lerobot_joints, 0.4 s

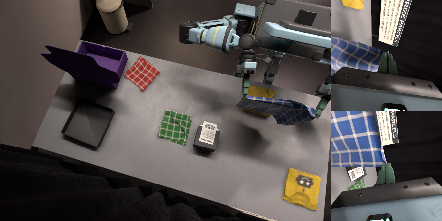R joints 151 52 -74 123 -117 77 -26, 540 -177 1191, 92 21 -34, 33 7 94, 1. L joints 149 46 -75 125 58 -81 -19, 540 140 1167, 92 -19 -34, 34 -6 94, 3. Torso joints 296. Base. Camera 991 -360 2142, -28 -12 -95, -29 96 -4
{"right_j1.pos": 151.3, "right_j2.pos": 51.7, "right_j3.pos": -74.2, "right_j4.pos": 123.5, "right_j5.pos": -116.7, "right_j6.pos": 77.3, "right_j7.pos": -26.3, "right_grip.pos": 1, "left_j1.pos": 148.7, "left_j2.pos": 45.9, "left_j3.pos": -75.0, "left_j4.pos": 125.4, "left_j5.pos": 57.7, "left_j6.pos": -81.1, "left_j7.pos": -19.0, "left_grip.pos": 2, "t1.pos": 295.6, "forward.pos": 0.0, "left.pos": 0.0, "turn_left.pos": 0.0}

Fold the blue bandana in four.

{"right_j1.pos": 151.2, "right_j2.pos": 51.7, "right_j3.pos": -74.2, "right_j4.pos": 123.4, "right_j5.pos": -116.7, "right_j6.pos": 77.3, "right_j7.pos": -26.4, "right_grip.pos": 0, "left_j1.pos": 148.7, "left_j2.pos": 45.8, "left_j3.pos": -75.0, "left_j4.pos": 125.3, "left_j5.pos": 57.7, "left_j6.pos": -81.1, "left_j7.pos": -19.0, "left_grip.pos": 5, "t1.pos": 295.6, "forward.pos": 0.2, "left.pos": -17.1, "turn_left.pos": 0.0}
